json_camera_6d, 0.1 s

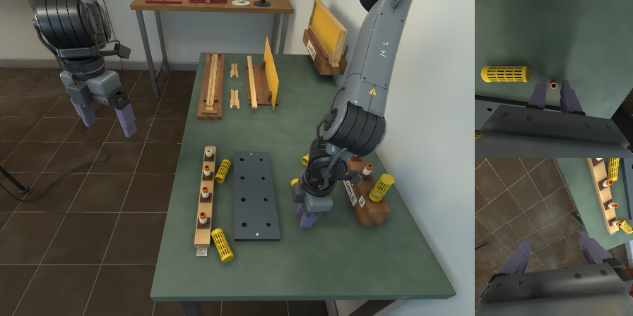R -283 -75 562, -3 70 71, 95 24 -20, 94. L 169 146 636, -2 70 71, 2 71 -70, 29. Base. Camera 576, 3 -70 -71
{"right": {"position": [-0.283, -0.075, 0.562], "rotation": [0.313, -0.670, 0.673, 0.949, 0.242, -0.201], "gripper": 0.094}, "left": {"position": [0.169, 0.146, 0.636], "rotation": [1.000, 0.004, 0.026, 0.016, 0.711, -0.703], "gripper": 0.029}, "base": [0.000, 0.000, 0.000]}

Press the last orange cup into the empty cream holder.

{"right": {"position": [-0.283, -0.075, 0.562], "rotation": [0.313, -0.670, 0.673, 0.949, 0.241, -0.201], "gripper": 0.094}, "left": {"position": [0.169, 0.150, 0.639], "rotation": [1.000, 0.005, 0.026, 0.015, 0.710, -0.704], "gripper": 0.000}, "base": [0.000, 0.000, 0.000]}
